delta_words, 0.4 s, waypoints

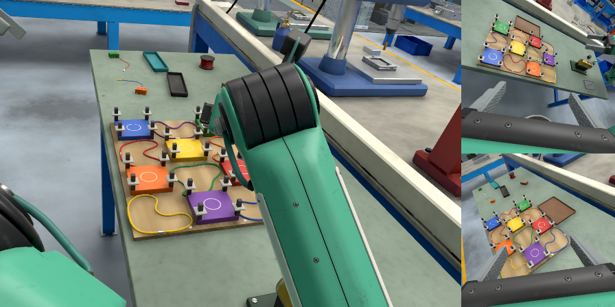R 74 270 510, 8 56 83, 99 6 -13, 110. L -333 227 680, 80 60 -4, 22 -34 -91, 110. Camera 488, 8 52 85, 99 -15 0

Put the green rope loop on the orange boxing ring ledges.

R right 6 up 3 near 4 L right 32 down 13 away 1 close 23
